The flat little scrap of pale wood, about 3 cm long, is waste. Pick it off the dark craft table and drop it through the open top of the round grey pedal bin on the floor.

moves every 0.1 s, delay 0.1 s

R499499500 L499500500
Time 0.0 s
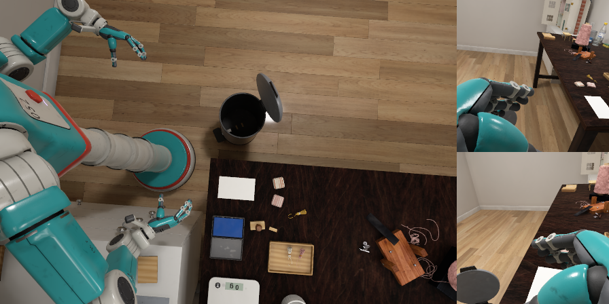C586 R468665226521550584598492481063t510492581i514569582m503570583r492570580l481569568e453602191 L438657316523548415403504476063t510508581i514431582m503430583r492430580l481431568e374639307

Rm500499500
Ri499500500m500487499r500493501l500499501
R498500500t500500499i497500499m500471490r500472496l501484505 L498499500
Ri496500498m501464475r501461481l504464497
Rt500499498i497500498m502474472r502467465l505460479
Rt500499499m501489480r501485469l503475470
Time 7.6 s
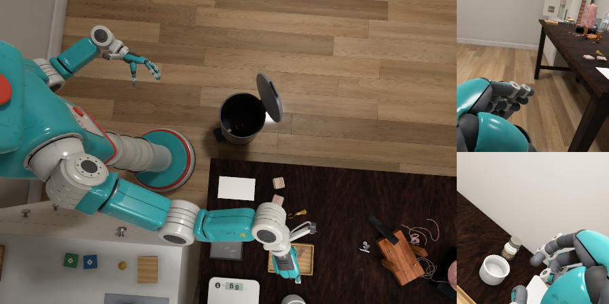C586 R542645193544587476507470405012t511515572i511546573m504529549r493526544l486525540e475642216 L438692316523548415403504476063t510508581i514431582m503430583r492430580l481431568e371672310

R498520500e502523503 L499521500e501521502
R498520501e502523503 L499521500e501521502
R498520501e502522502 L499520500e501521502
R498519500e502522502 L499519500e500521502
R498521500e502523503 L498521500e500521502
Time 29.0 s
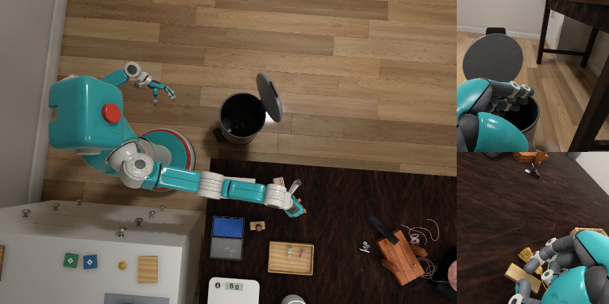C586 R562711220532593518560495420002t511521572i512537574m504529546r494528540l486527537e488695233 L438750316523548415403504476063t510508581i514431582m503430583r492430580l481431568e368729314

R502495550510499498500
R501497553510500498500
R500500555510500498500
R498502554509500498500
R496506554508499498500
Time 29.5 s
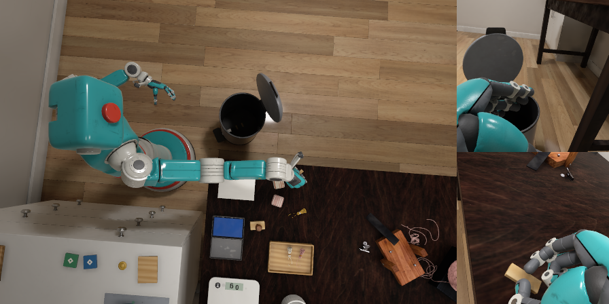C586 R564710246535588533561506421002t511521572i512537574m504529546r494528540l486527537e489696246 L438750316523548415403504476063t510508581i514431582m503430583r492430580l481431568e368729314

R493510553508500499500
R491514552507500500500
R489517551505500500500
R486521548504499501500
R483525545503499502500
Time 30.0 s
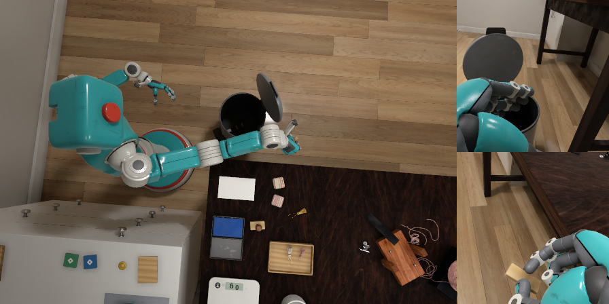C586 R561716274536582544561515422002t511521572i512537574m504529546r494528540l486527537e486698259 L438750316523548415403504476063t510508581i514431582m503430583r492430580l481431568e368729314

R481529541502499502500
R479532539502498502500
R476535534501497502500
R474537530500497502500t501503499i500496497
R472539525500496502500
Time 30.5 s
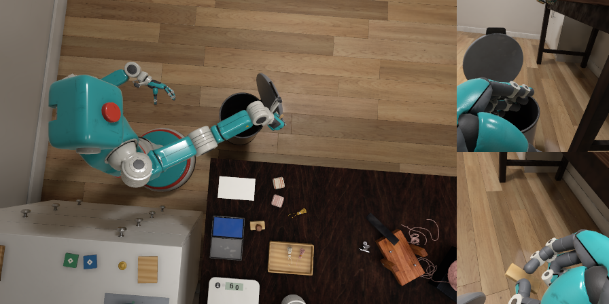C586 R551732297531582548563520425002t511521572i512537574m504529546r494528540l486527537e480702269 L438750316523548415403504476063t510508581i514431582m503430583r492430580l481431568e368729314

R470540522499494502500
R469541518499493502500
R468541515500491501500
R467542511500490501500
R466541509501489500500
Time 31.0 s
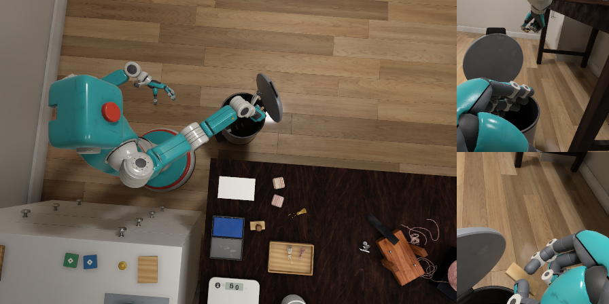C586 R536755309523583550570521432002t512520572i512537573m504529545r494528540l486527537e472711272 L438750316523548415403504476063t510508581i514431582m503430583r492430580l481431568e368729314

R466539508502487499500
R467536507503486499500
R474526504502488499500
R483516502502492499500
R492507500
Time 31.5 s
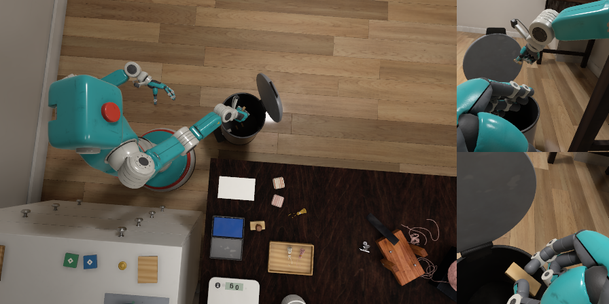C586 R519774314512582557584522450002t512520572i512536573m504529545r494528540l486527537e463720270 L438750316523548415403504476063t510508581i514431582m503430583r492430580l481431568e368729314

R497501499i501497499
hold
hold
hold
hold
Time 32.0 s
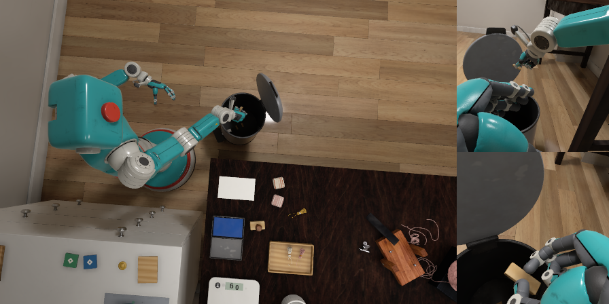C586 R517777314511581558585522453002t512520572i513536573m504529545r494528540l486527537e462720270 L438750316523548415403504476063t510508581i514431582m503430583r492430580l481431568e368729314

R500497497
R501497497e504500496
R500498497e505499497
hold
hold
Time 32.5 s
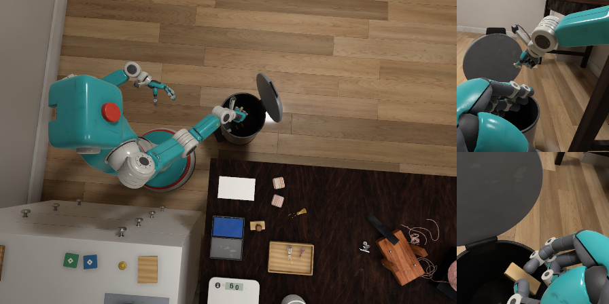C586 R518776314511581558585522453002t512520572i513536573m504529545r494528540l486527537e463721269 L438750316523548415403504476063t510508581i514431582m503430583r492430580l481431568e368729314

hold
R499500499 L500501499
R499505499e500506502 L500506499e501505503
R498511498e498516501 L499512499e499511505
R499518498e498522501 L499518499e499517505
R499523499500500500500e501522504 L499523499e501520504
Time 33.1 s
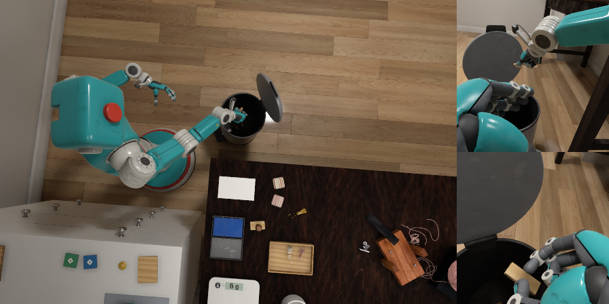C586 R518779313511581558585522453002t512520572i513536573m504529545r494528540l486527537e463724269 L438753316523548415403504476063t510508581i514431582m503430583r492430580l481431568e367731315

R499526499e502521505 L500526500e502521504
R499523499e501522503 L500524500e502520504
R499520499500500500500e499524501 L499521499500500501500e501520503
R499519498e498525501 L499520499e500520503
R499520498e498524501 L500520499500500500500e501520503
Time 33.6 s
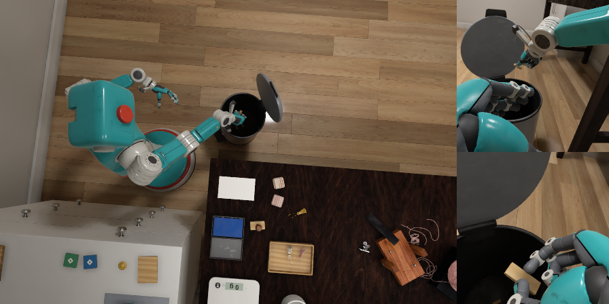C586 R518792313511581558585522453002t512520572i513536573m504529545r494528540l486527537e462736270 L438765316523548415403503476063t510508581i514431582m503430583r492430580l481431568e367741316

R499519499e498524501 L500519499e501520503
R499518499e498525501 L499519499e500520503
R499518499e498525501 L499520499e500520503
R500520499e499524502 L500521499e501520503
R500520499t501504498i500498499e499524503 L500521499e501521503
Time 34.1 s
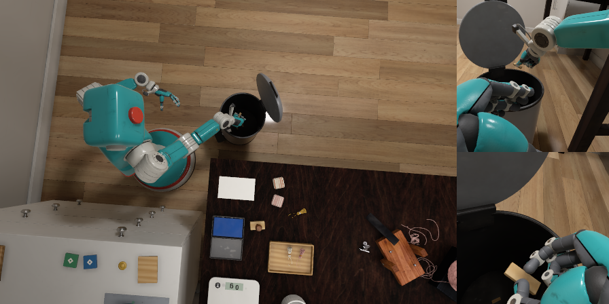C586 R517803313511581557585522453002t512520572i513536573m504529545r494528540l486527537e460750270 L437776316523548415403503476063t510508581i514431582m503430583r492430580l481431568e367752317

R499520499e498524503 L500520500e501520503
R499518499e497523503 L500519500e500519504
R500517499e497523503 L500518499e500519504
R500513500e496524503 L499515499e499518505
R500507500e495518504 L499509500e498513505
